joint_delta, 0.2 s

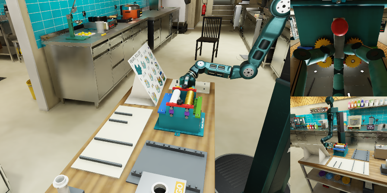R joints -45 8 87 57 -64 -142, 194 433 93, -76 63 -16, -61 -61 50, 15, tips 0 -15 152, 16 9 152, -12 7 151. Torso joints 717. Base. Camera -646 1012 603, 82 -34 -47, -39 -92 -3

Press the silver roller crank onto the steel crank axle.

R490499503495508508485t500514493i484489490m512491492 B500500500
